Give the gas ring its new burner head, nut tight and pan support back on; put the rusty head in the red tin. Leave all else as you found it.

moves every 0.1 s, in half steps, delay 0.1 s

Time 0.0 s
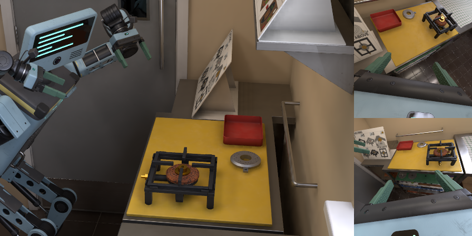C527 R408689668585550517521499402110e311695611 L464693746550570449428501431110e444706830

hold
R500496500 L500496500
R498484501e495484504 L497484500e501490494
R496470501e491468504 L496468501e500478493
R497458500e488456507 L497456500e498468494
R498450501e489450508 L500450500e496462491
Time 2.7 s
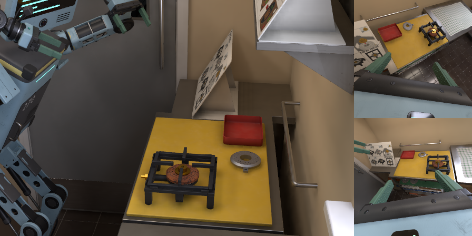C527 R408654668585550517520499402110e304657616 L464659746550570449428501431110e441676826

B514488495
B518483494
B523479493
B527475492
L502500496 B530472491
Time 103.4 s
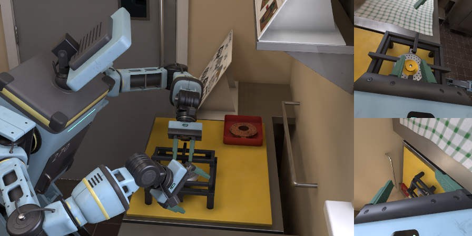C527 R515722568564564543443577470110e413714518 L507732627491562422401499511040e500709745

L500512502
L498510502
L498508502
L498504502
hold
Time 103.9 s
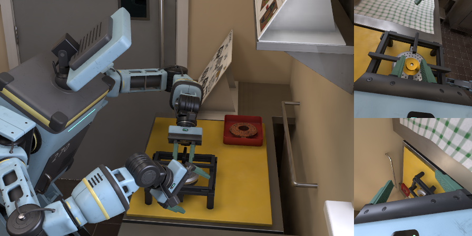C527 R515722568564564543443577470110e413714518 L507735627491561421401500511040e500710746

hold
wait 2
L500500502500500500490
L500500502500500500490
L500502500502500500503
hold
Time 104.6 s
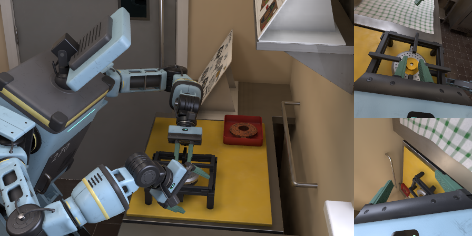C527 R515722569564564543443577470110e413714518 L507735627492561421401500511030e500710746

hold
hold
L500498502
L500482500
L500460502
L499438512498498500500
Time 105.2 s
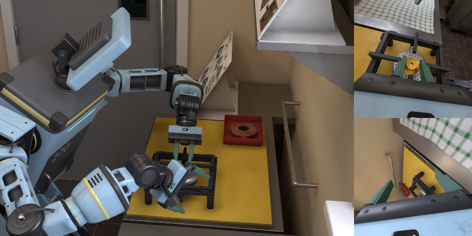C527 R515722568564564543443577470110e413714518 L507732627491561422401500511034e500709745

L500426528498492500540
L499436558498484500540e471462558
L499456586496478500540
L497468600496474500540
L497474602496474502539
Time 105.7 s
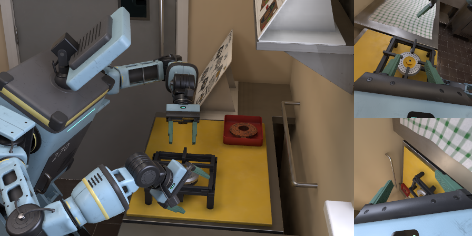C527 R515722568564564543443577470110e413714518 L506717642502559420400500497079e490701762

L500474596496476500500
L499478586498478500500
L498482566498482500500
L500488544498488500500
L500494522
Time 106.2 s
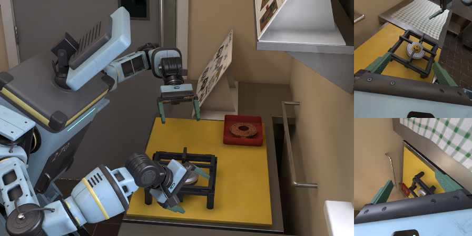C527 R515722569564564543443577470110e413713518 L505712664519557420403500477110e471699780

hold
hold
hold
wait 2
L502500500
hold
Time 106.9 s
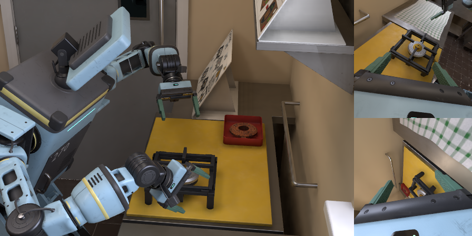C527 R515722568564564543443577470110e413713518 L506711666520557420403500476110e470699780

L502500500
hold
hold
hold
hold
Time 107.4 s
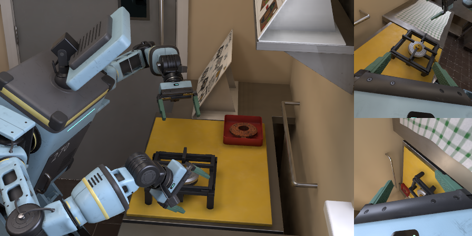C527 R515722568564564543443577470110e413713518 L506711666520557420403500476110e470699780

hold
hold
hold
hold
hold
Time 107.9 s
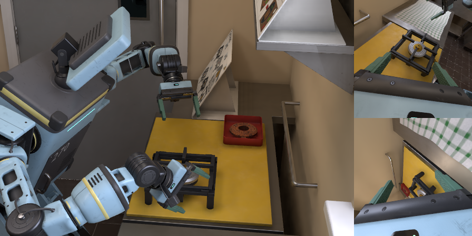C527 R515722568564564543443577470110e413713518 L506711666520557420403500476110e470699780

done
